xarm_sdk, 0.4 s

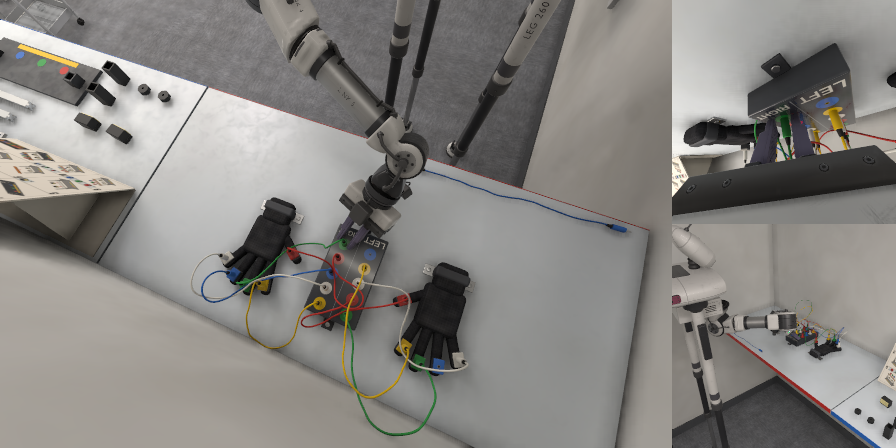R 748 21 902, 65 -19 -74, 27 96 -1, 20. Base. Camera 873 119 1534, -21 -21 -95, -50 86 -7
arm.set_servo_cartesian([748.5, 20.7, 901.8, -179.0, 42.4, 164.7])
arm.set_gripper_position(156)
base.move(0.0, 0.0, 0.0)

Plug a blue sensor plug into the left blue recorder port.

arm.set_servo_cartesian([712.9, 31.6, 950.0, -179.1, 36.3, 173.6])
arm.set_gripper_position(157)
